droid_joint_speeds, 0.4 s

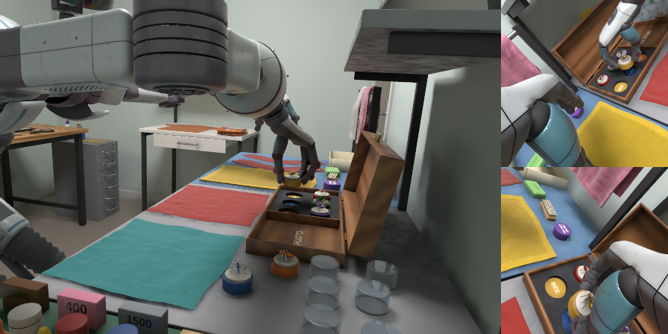R joints 133 26 -99 109 60 -66 68, 733 100 869, -1 -1 -100, 92 40 -1, 42, tips 21 25 153, 30 88 155, 5 88 155. L joints 103 77 -52 112 95 -70 -6, 678 376 966, 0 0 -100, -77 64 0, 119, tips 22 14 152, 30 -130 154, 6 -130 154. Torso joints 290. Camera 648 -844 1096, -3 98 -22, 100 5 6

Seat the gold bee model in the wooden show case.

[-0.09, -0.25, -0.03, -0.24, -0.08, 0.05, 0.04, 0.77, 0.000, 0.000, 0.000, 0.000, 0.000, 0.000, 0.000, 0.000, 0.000, 0.00, 0.00, 0.00, 0.00, 0.00, 0.00, 0.00, 0.00, 0.000, 0.000, 0.000, 0.000, 0.000, 0.000, 0.000, 0.000, 0.000, 0.003]
